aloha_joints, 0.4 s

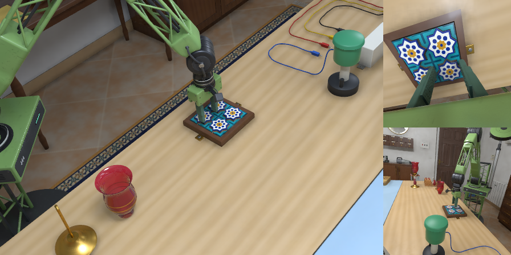R joints -4 40 110 0 30 47, 805 49 50, 0 0 -100, -68 -73 0, 52. Torso joints 547. Base. Camera 896 -1097 1098, -10 72 -69, 99 1 -13
[-0.066, 0.695, 1.925, -0.005, 0.523, 0.820, 0.50, 0.547, 0.000, 0.000, 0.000]

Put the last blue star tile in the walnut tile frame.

[-0.072, 0.619, 1.847, -0.003, 0.678, 0.825, 0.50, 0.547, 0.000, 0.000, 0.000]
